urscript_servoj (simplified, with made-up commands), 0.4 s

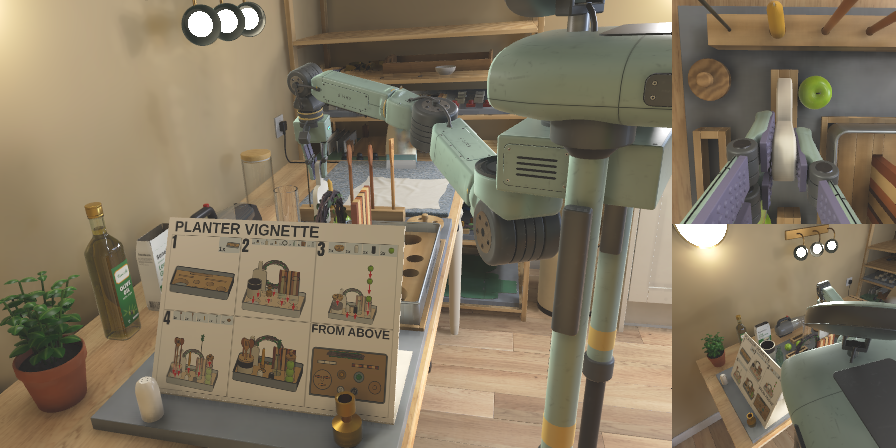R joints 48 107 -88 48 -88 99 -110, 851 -296 210, 6 -17 -98, -94 -34 0, 14. Torso joints 617. Base. Camera -44 840 625, 56 -74 -37, -81 -58 -7
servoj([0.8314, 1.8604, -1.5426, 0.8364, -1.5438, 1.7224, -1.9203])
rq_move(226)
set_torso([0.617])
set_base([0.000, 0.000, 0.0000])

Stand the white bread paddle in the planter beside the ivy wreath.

servoj([0.8289, 1.8636, -1.5418, 0.8307, -1.5429, 1.7258, -1.9236])
rq_move(255)
set_base([0.000, 0.000, 0.0001])
